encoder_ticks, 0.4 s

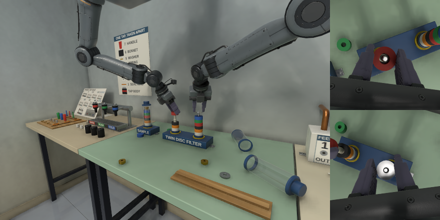R joints 10 36 -70 108 3 -53 -135, 342 -45 981, 46 29 -84, 50 -87 -2, 33. L joints 5 40 -64 107 1 -48 -138, 339 93 957, 46 -26 -85, -50 -86 0, 38. Torso joints 700. Base. Camera -367 -381 1130, 78 60 -19, 60 -80 -4
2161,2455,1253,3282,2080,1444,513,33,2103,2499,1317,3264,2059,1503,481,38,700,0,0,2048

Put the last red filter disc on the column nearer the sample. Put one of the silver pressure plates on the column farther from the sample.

2162,2444,1240,3246,2095,1469,506,46,2106,2467,1297,3178,2088,1561,463,52,701,0,0,2048
